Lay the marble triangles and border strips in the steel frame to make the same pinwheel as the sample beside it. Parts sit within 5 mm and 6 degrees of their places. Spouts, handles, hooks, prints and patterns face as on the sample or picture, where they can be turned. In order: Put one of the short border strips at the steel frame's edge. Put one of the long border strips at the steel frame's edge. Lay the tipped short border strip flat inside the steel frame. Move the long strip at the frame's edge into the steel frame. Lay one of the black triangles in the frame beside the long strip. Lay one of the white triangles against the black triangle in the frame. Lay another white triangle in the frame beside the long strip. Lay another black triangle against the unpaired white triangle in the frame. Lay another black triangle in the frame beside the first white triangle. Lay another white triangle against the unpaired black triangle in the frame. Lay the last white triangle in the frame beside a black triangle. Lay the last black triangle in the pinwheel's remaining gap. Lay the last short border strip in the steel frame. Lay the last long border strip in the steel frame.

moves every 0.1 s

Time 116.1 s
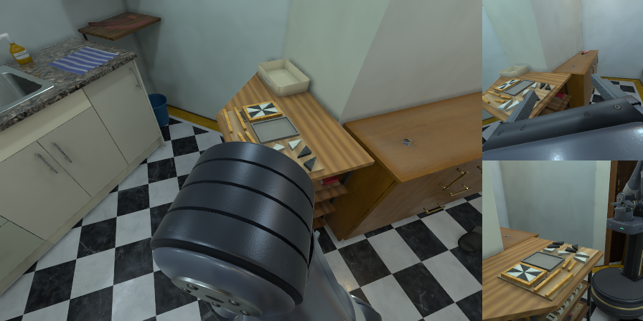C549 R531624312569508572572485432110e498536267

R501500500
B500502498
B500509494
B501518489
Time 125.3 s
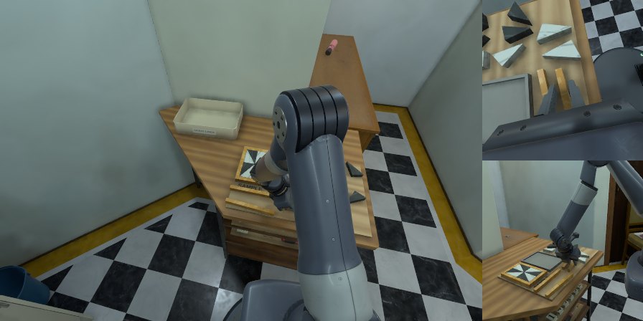C549 R549678351557582495490501401026e524553319

R500502499
R501500499
R501499500500500500481
hold
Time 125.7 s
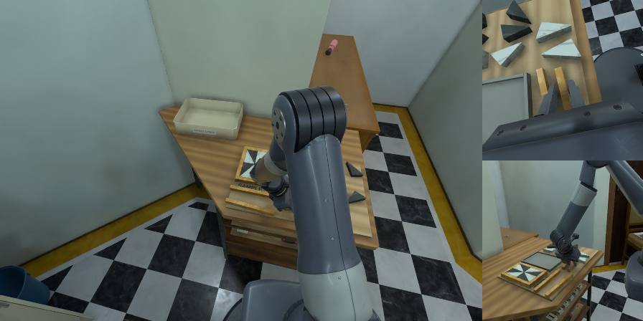C549 R549679351557582495490501401025e524554319

hold
hold
hold
hold
R501493499
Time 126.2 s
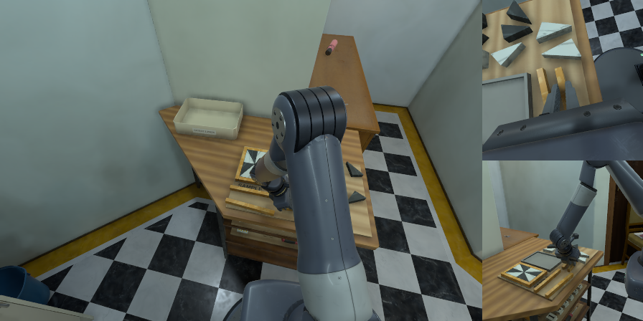C549 R549679351557582495490501401013e524554319

R501486499
R500482500501496502500
R500482501502491503500
R500485502501486504500
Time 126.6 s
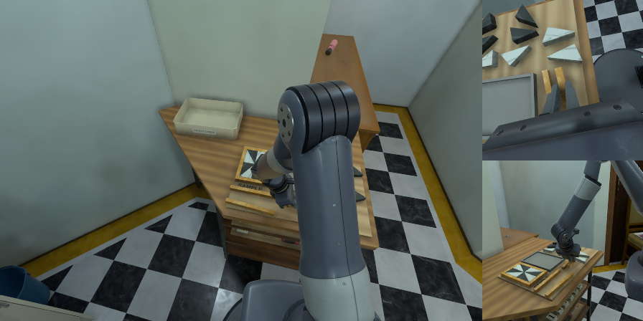C549 R549672351555583500496502400013e526548313

R500489503500483505500
R500494503500482504500
R500497503499482504500
R500498504499481503500
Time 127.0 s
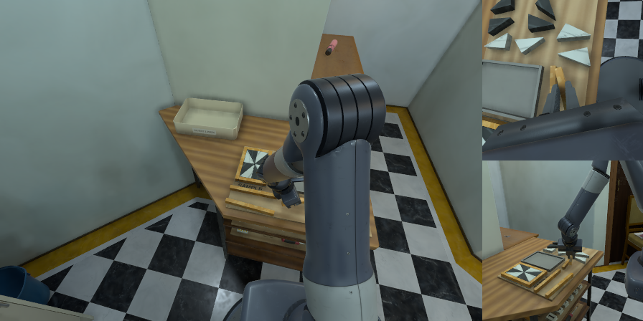C549 R549669353548587513523502403013e529543308

R500499505500482503500
R499499505500482503500
R500498505500482502500
R500498505500482502500
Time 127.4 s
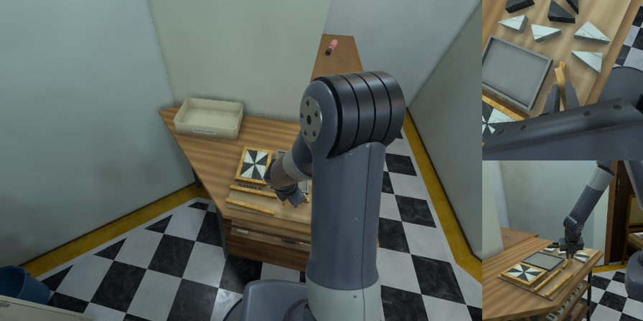C549 R548669355540588525549502413013e531540305

R500498506501482502500
R500498507501483501500
R500499506501483501500
R500499506501483501500
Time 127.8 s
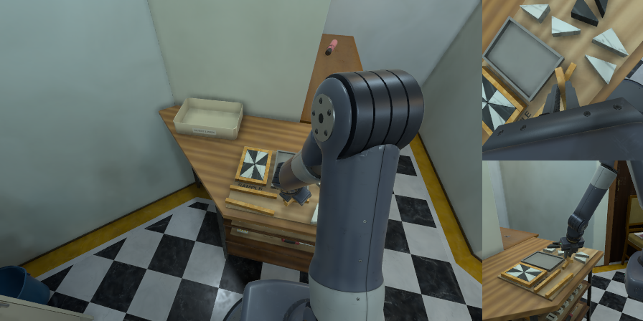C549 R548668358531589535570504429013e534539303

R500498506502483501500
R500498506502483501500
R500498506501483501500
R499499506501484501500
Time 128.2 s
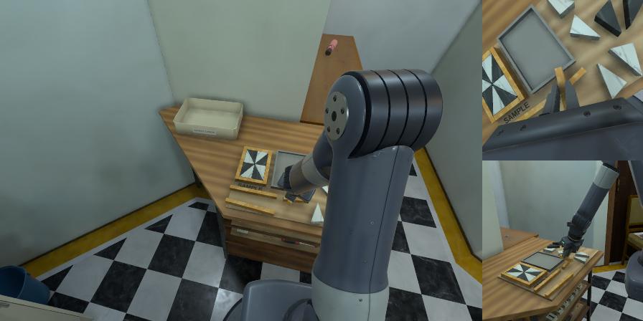C549 R548668361519588543586506449013e538538302

R499499506501484501500
R499499505501484501500
R500499506501484502500
R500499505501484502500
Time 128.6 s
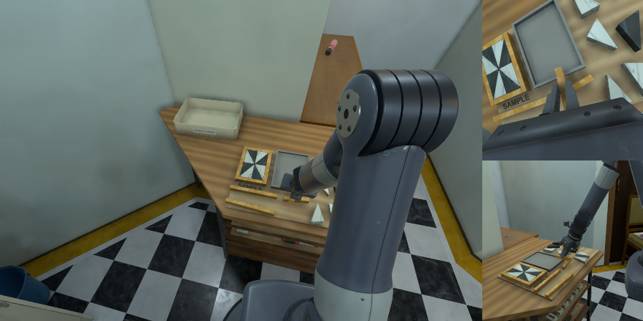C549 R547667363507588547595508471013e542538303

R500499505501484501500
R499499506501485500500
R499499506502485501500
R499499505502485501500
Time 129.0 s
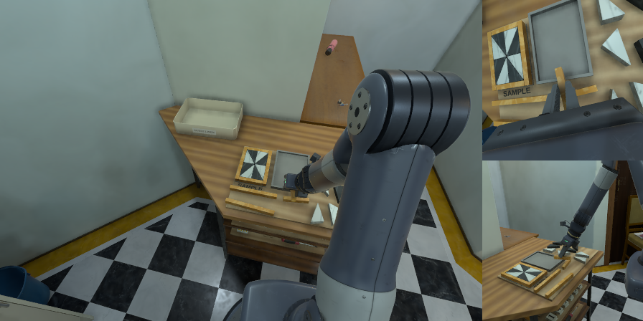C549 R547667366495587548599509494013e546539303

R500499505502485501500
R499499505501484500500
R499499504501484500500
R500500504501484500500
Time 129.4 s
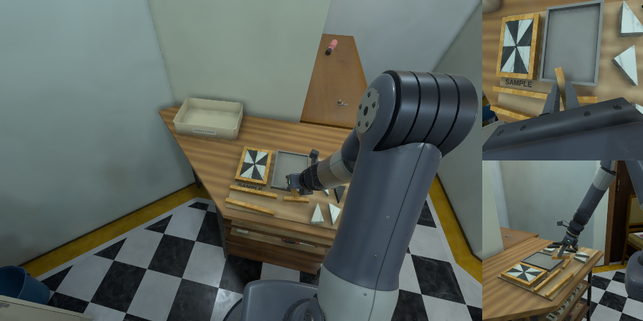C549 R546667368483587547598509518013e550540305

R500500505501484500500
R500500504501484500500
R499500504501484500500
R499500504501483500500
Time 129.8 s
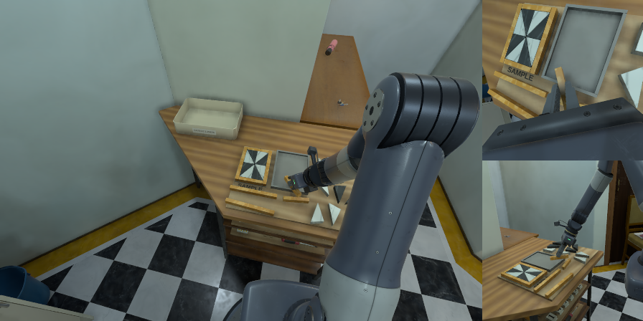C549 R546668370472586543591508542013e553542307

R499500504501483500500
R500500503501483500500
R500500503502483500500
R499500503502483500500
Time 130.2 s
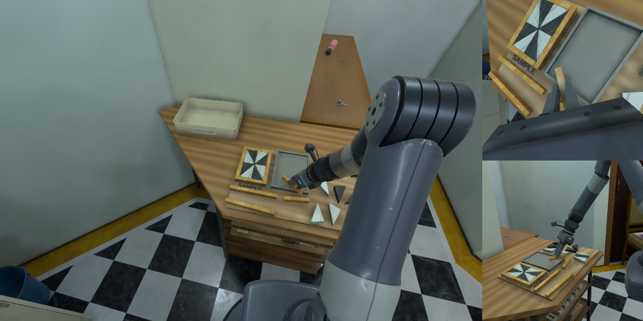C549 R546668372463586536577507564013e556545310

R499500502502483500500
R500500502503482500500
R500500501503482500500
R499501500503482500500
